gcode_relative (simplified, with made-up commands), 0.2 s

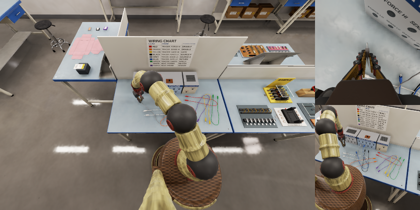R 612 372 55, 1 1 -100, 55 -83 0, 10. Base. Head 0 63. Camera 43 198 1083, 45 0 -90, 0 -100 0

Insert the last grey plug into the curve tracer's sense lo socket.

G91 G1 X6.8 Y-3.3 Z9.1 A0.0 B0.1 C-17.3 S0.2
